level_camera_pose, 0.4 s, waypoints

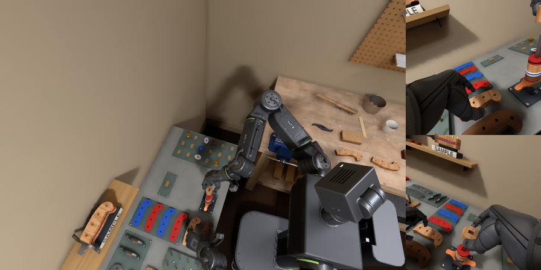R 20 924 279, -16 91 -38, -93 -2 36, 14, tips 13 21 104, 13 57 105, 6 38 53, -9 36 47, -18 35 42. L -35 1039 127, 10 92 39, 93 5 -37, 24, tips 13 -14 104, 13 -64 106, 6 -36 62, -8 -34 55, -18 -33 50. Base. Camera 1122, -1 86 51, 100 1 0
R505731320484591462407498536014t500500500i500500500m500500500r500500500l500500500 L491760282510592539593505463024t500500500i500500500m500500500r500500500l500500500 B500500500

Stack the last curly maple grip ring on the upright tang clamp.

R505735320485591462406499535000t501514496i501486496 Lr500500499
